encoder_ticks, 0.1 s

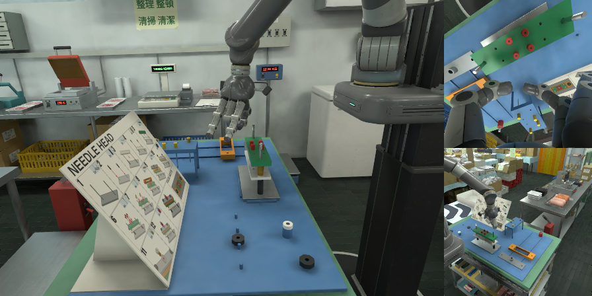R joints -58 40 -66 126 -109 -53 87, 501 18 187, 8 1 -100, 48 88 4, 18, tips 0 -22 158, 30 123 159, 0 19 160, -30 122 159. Torso joints 884. Base. Camera 541 902 458, 1 -94 -35, -100 0 -3
1387,2506,1293,3487,806,1443,3041,18,0,-22,158,30,123,159,0,19,160,-30,122,159,884,0,0,2048

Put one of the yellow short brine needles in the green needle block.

1477,2520,1336,3406,799,1439,2856,19,0,-21,158,30,125,156,0,19,160,-30,125,156,884,0,0,2048
